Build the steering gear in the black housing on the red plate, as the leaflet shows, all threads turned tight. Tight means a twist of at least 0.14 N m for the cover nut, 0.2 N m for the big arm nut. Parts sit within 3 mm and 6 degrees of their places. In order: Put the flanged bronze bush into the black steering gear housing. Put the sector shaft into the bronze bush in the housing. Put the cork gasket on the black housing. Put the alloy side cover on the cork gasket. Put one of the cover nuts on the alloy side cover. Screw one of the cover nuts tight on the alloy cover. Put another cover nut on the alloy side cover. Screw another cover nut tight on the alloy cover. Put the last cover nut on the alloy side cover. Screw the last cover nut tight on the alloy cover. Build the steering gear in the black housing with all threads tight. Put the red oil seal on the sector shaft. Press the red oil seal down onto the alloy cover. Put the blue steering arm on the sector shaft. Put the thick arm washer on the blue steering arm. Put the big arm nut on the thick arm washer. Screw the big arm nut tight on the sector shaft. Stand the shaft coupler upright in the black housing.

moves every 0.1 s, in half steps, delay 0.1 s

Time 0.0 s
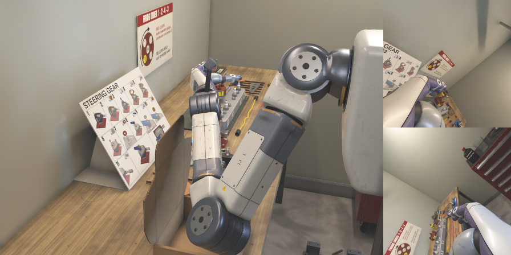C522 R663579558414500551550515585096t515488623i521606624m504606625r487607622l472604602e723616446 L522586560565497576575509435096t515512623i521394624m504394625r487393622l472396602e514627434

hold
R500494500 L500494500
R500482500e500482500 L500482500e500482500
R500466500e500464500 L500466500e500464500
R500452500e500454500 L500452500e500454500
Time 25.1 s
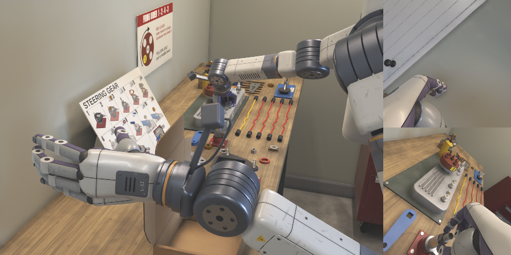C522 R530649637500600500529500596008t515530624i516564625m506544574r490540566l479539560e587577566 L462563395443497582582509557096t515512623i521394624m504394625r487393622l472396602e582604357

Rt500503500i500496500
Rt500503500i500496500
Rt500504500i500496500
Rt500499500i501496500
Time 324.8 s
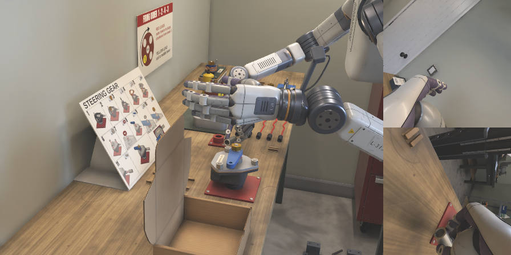C522 R538657600444570456579530446009t516529624i516562626m506544563r490542556l478541551e614588664 L509563461424497565565509575096t515512623i521394624m504394625r487393622l472396602e635604453

R506508499524484528500e508488513
R507510497523484529500
R504510498524484528500
R505512496524484528500
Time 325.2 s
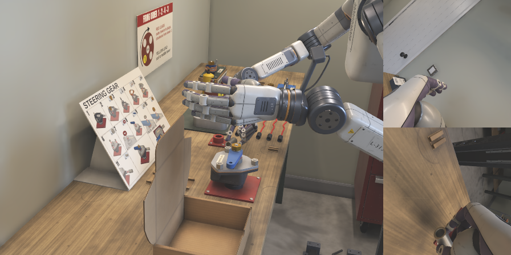C522 R539659600435565461575553462009t516529624i516562626m506544563r490542556l478541551e616587666 L509563461424497565565509575096t515512623i521394624m504394625r487393622l472396602e635604453

R502512497524486525500
R502514497524488522500
R498512489517492517500
R495510476509494509500
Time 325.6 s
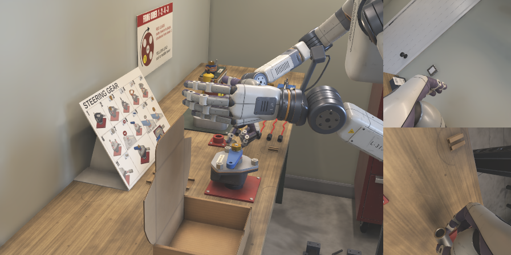C522 R539661599428559465568570478009t516529624i516562626m506544563r490542556l478541551e617588666 L509563461424497565565509575096t515512623i521394624m504394625r487393622l472396602e635604453

R493506475503498502500
R495502486
hold
R500500500
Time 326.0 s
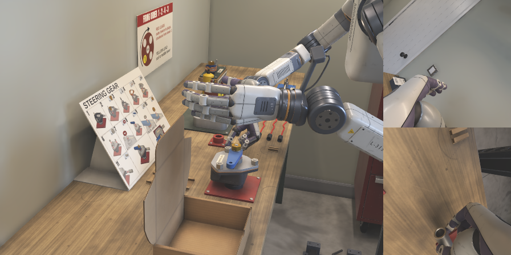C522 R538662596427559465568571479009t516529624i516562626m506544563r490542556l478541551e615589664 L509563460424497565565509575096t515512623i521394624m504394625r487393622l472396602e635604453

hold
hold
R498498496500496500500
R496498492500492500500
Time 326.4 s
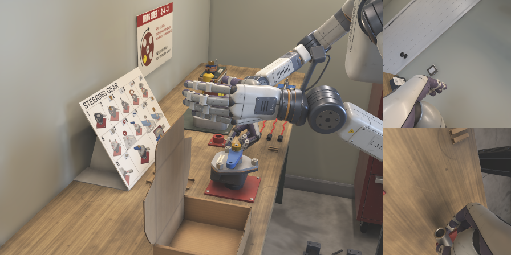C522 R538662596428559464568571480009t516529624i516562626m506544563r490542556l478541551e615589663 L509563461424497565565509575096t515512623i521394624m504394625r487393622l472396602e635604453

R495498486
R494500481
R493500475
R491500471
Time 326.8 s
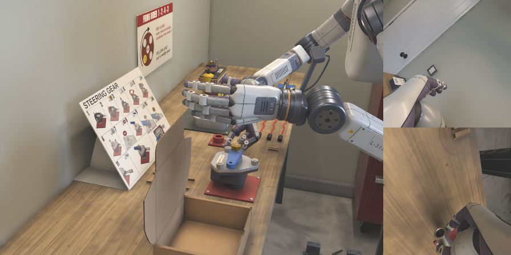C522 R537662592429559462568571482009t516529624i516562626m506544563r490542556l478541551e613590662 L509563461424497565565509575096t515512623i521394624m504394625r487393622l472396602e635604453

R490500470
R491500471
R494498481
hold
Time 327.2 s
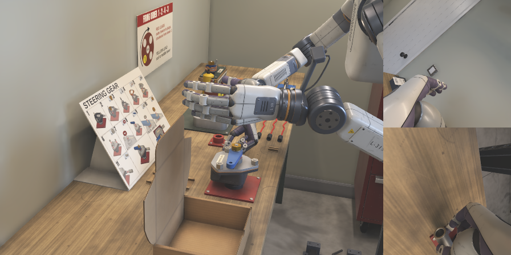C522 R535662587429559462568571482009t516529624i516562626m506544563r490542556l478541551e610592658 L509563460424497565565509575096t515512623i521394624m504394625r487393622l472396602e635604453

hold
R500500500t501521493i503479492m500501500r500501499
Rt500508498i501492498m500501500
Rt500499500i500501500m500499500r500499500
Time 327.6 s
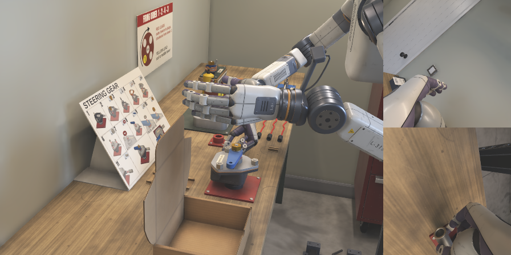C522 R535662587429559462568571482010t516529624i515562626m507545562r490543556l478542551e610592658 L509563461424497565565509575096t515512623i521394624m504394625r487393622l472396602e635604453

Rt500497500i500503500m500499500r500499500
Rt500495500i500505500
Rt500491499i500510499m500499505r500500503l500500502
Rt499495500m500499504r500499504l500499503
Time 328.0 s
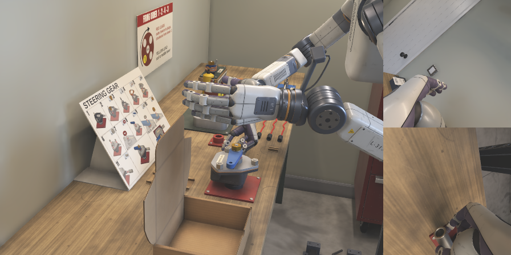C522 R535662586429559462568571482018t516523624i515568626m507544563r490542557l478542552e610592658 L509563461424497565565509575096t515512623i521394624m504394625r487393622l472396602e635604453

Ri500505500m500500506r500499507l501497504
Rm500500506l501498505
R511490505t500501500i500499500m500500506r500499504l500500503
R523480512m500500505r500500502l500500503
